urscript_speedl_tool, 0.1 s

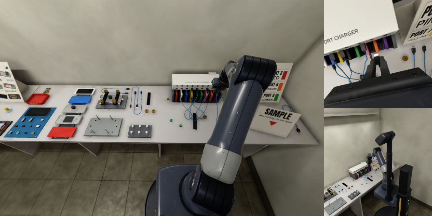R 375 616 628, 0 97 23, 100 0 -1, 15. Base. Head 0 52. Camera 1541, 0 79 61, 100 0 0

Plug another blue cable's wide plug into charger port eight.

speedl(in_tool([0.043, 0.010, 0.069, 0.00, 0.00, 0.00]), a=5)
rq_move(255)
set_base([0.000, 0.000, 0.00])
set_head([0.00, 0.00])
